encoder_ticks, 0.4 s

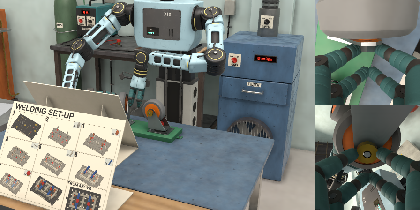R joints 42 37 -78 55 -19 92 -69, 395 -111 920, -35 94 7, -80 -25 -55, 21, tips 18 -19 130, 19 18 131, -19 7 129, -19 -3 129. L joints 55 24 -80 108 -122 85 -85, 377 -11 906, 4 -17 -99, -97 -25 0, 13, tips 19 15 131, 19 -14 130, -19 -4 130, -19 7 130. Torso joints 770. Base. Camera 1913 783 1495, -86 -38 -33, -41 91 1
2531,2469,1166,2672,1831,3094,1267,21,18,-19,130,19,18,131,-19,7,129,-19,-3,129,2678,2319,1140,3276,658,3013,1077,13,19,15,131,19,-14,130,-19,-4,130,-19,7,130,770,0,0,2048

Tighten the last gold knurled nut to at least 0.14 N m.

2542,2476,1139,2677,1873,3076,1494,6,18,-2,123,19,-8,118,-19,-15,117,-19,18,116,2678,2319,1139,3276,657,3013,1076,0,18,4,127,23,4,122,-19,12,121,-19,-9,122,770,0,0,2048
